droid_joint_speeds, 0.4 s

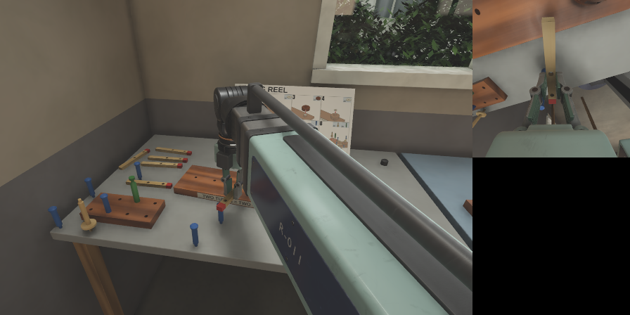R joints 65 92 41 45 0 -92 46, 278 -497 100, 0 0 -100, -93 36 0, 15. Torso joints 558. Base. Camera 192 23 494, 13 -86 -49, -99 -15 0

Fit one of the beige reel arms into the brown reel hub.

[0.11, -0.08, -0.018, -0.018, 0.00, 0.07, 0.00, 0.92, 0.000, 0.000, 0.000, 0.000]
